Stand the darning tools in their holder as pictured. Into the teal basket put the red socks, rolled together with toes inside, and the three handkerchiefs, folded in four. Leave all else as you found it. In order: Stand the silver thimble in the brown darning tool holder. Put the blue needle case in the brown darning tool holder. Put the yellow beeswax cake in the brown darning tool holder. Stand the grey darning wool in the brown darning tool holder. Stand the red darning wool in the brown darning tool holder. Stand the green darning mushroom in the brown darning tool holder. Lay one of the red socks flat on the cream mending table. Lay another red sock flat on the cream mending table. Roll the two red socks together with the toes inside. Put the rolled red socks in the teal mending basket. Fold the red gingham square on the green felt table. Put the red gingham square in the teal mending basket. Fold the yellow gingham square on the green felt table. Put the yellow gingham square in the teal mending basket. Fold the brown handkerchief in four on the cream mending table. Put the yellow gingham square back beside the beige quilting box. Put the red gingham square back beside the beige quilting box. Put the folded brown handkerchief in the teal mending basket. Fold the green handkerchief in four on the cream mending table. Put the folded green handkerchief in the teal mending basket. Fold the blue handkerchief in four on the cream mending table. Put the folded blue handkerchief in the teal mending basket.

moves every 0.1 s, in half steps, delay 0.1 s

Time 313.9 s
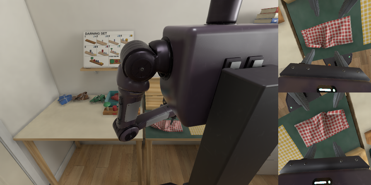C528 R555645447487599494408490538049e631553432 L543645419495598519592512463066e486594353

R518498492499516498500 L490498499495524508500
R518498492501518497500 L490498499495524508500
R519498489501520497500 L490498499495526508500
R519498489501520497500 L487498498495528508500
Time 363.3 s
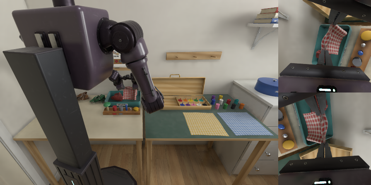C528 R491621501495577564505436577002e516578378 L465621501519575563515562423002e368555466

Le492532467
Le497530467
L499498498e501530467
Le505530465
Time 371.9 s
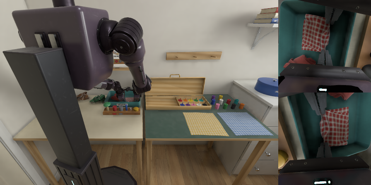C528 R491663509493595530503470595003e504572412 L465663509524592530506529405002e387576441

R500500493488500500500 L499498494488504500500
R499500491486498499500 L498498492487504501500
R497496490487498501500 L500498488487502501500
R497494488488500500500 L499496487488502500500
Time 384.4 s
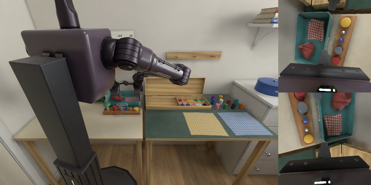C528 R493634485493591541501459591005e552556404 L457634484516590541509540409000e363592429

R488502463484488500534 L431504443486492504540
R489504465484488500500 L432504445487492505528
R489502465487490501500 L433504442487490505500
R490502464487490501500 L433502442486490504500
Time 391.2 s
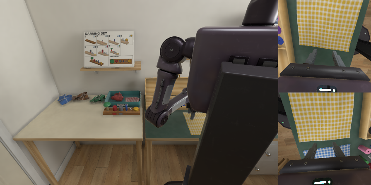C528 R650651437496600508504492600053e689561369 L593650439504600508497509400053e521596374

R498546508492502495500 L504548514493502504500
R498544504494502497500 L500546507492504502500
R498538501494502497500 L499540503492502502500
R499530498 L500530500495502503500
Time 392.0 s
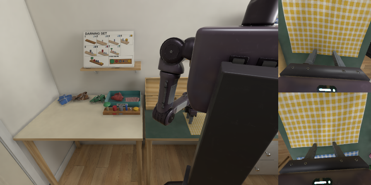C528 R650664439499600500506500600053e678565377 L594664443500600500494500400053e530598379

hold
hold
R500498500
L500500500
hold
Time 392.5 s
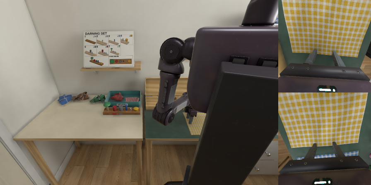C528 R650665439499600500506500600053e678565377 L594664443500600500494500400053e530598379

hold
hold
R496506498 L497504499
R495514499 L496512498
R495516499 L496514498
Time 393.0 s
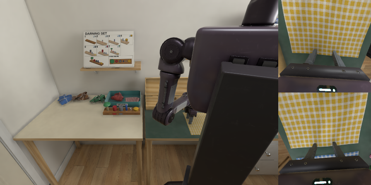C528 R649666439499600500506500600053e678565378 L594665443500600500494500400053e530598379

R496512498 L499512498
L499508498
hold
R498504497500500500500
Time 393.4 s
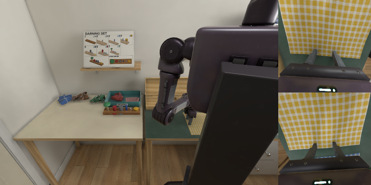C528 R649667440500600500506500600053e676566378 L593667443500600500494500400053e530597380

hold
R498504497500500500490 L499504498500500500490
R498504497500500500490 L499504498500500500490
R498504497500500500490 L499504498500500500490
hold
R498504497500500500490 L499504498500500500490
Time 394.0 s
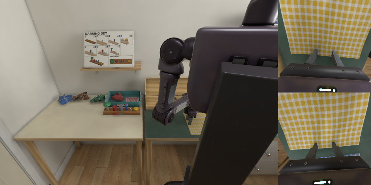C528 R649667440500600500506500600044e676566378 L593667443500600500494500400044e530598380

R499504498500500500490 L499504498500500500490
R499504498500500500490 L499504498500500500490
R498504497500500500490 L499504498500500500490
R500504496500500500490
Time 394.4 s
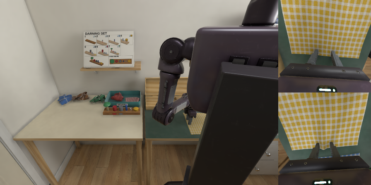C528 R649667440500600500506500600035e676566378 L593667443500600500494500400041e530598380

R501504497500500500490 L499504498500500500490
R499504498500500500490 L499504498500500500490
L499504498500500500490
L499504498500500500490
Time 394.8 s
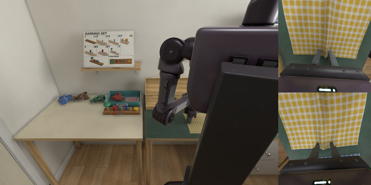C528 R649667440500600500506500600029e676566378 L593667443500600500494500400019e530598380

R500504496500500500490 L499504498500500500492
R500504496500500500490 L499504498500500500492
R501504497500500500492
R501504497500500500492
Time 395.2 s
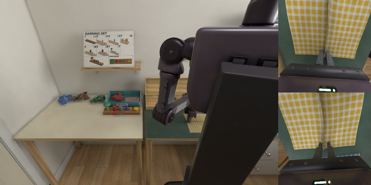C528 R649667440500600500506500600010e676566378 L594667443500600500494500400008e530598380

L496504498500500500495
hold
hold
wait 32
R501496497 L497496499
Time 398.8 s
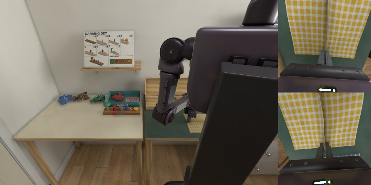C528 R649667439500600500505500600007e676566378 L593667443500600500494500400002e530598380

R499488498 L498486501
R499474503500500500495 L499472503
R499462505 L500464504
R501452513504502500500 L500452512504500500500
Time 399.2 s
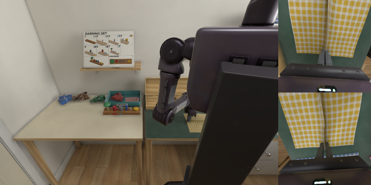C528 R649665440500600500505500600006e677565378 L593664443500600500494500400002e530598379

R501442521509502499500 L502444522507500500500
R501438530509500499500 L501438530510500501500
R501436537509500499500 L503436537510500501500
R500436544509500499500 L502436543509500499500
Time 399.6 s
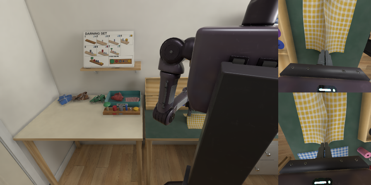C528 R649653445500600505506495600002e681561378 L594653448500600505494505400002e530598380

R502440547509500499500 L501440546509500499500
R502448547509500499500 L502448547509500499500
R501456546509500499500 L502458547509500499500
R501468541509500499500 L501468541509500499500
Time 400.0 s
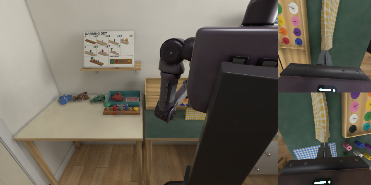C528 R650640455500599511506489599002e681556382 L594640458501599512494512401002e534598386

R500480532509500499500 L501480534509500499500
R500488519 L501490518506500499500
R499494503504500500500 L499496503
hold
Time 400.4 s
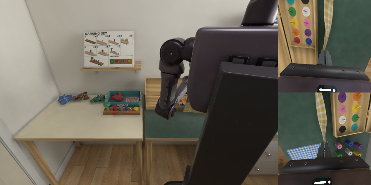C528 R650635463501599517506483598002e680553384 L595635466501599517494517402002e535598390

hold
hold
hold
R499500498
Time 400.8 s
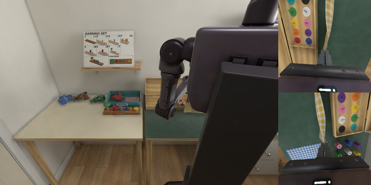C528 R650635462501598518506482598002e680554384 L595635466501598517494517402002e534598390

hold
hold
hold
hold
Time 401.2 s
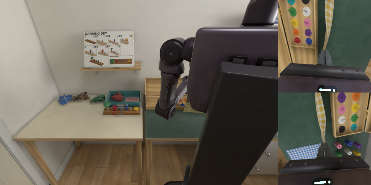C528 R650635462501598518506482598002e680554384 L595635466501598517494517402002e535598390

hold
hold
hold
hold
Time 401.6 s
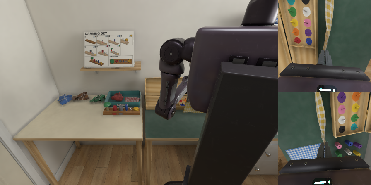C528 R650635462501598518506482598002e680554384 L595635466501598517494517402002e535598390

hold
R499508491503500498500 L499508491504500500500
R499516482506500499500 L500516484509500499500
R498518469512500500500e529510467 L497518472512500500500
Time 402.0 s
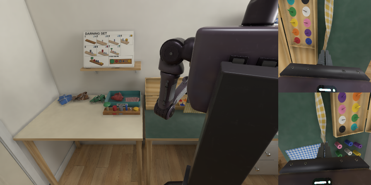C528 R650637461501598519506481598002e681554383 L595637465501598519494519402002e533598390

R497516460514500501500e537512453 L497516460513500499500
R498518453516500500500 L498518453516500500500
R497518451518500499500 L498518450518500499500
R497522451518498499500 L498522450518500499500
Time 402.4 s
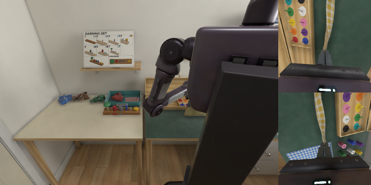C528 R650641453502595530506470595002e688557373 L595640456501595530495530405002e518595393

R497526451518498499500 L499526452517500497500
R498530453519500500500 L498530453517502497500
R496532454519500500500 L499530452515502498500
R497532455518500499500 L498532453516500500500
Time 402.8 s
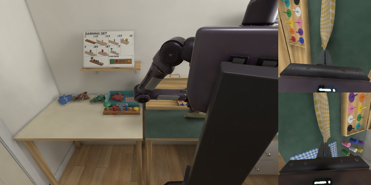C528 R649647443502591542506458590002e695560359 L594647446503590543495543410002e504585410

R498530457518500499500 L498534453516500500500
R496532458518500499500 L495536456514500501500
R498536457518500499500 L496538454514500501500
R497536460518500499500 L494540455516502500500
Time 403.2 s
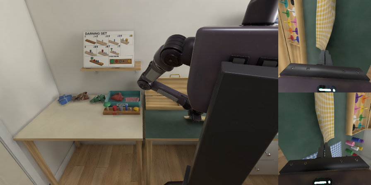C528 R648655433503585553505447584002e698561348 L594654437503584554496554416002e511575431

R497536463516500500500 L494538459516502500500
R498532469516502500500e495512491 L496534465513500499500
R498528473516500500500 L494530471512500500500
R498520480513500499500 L495522480510500501500
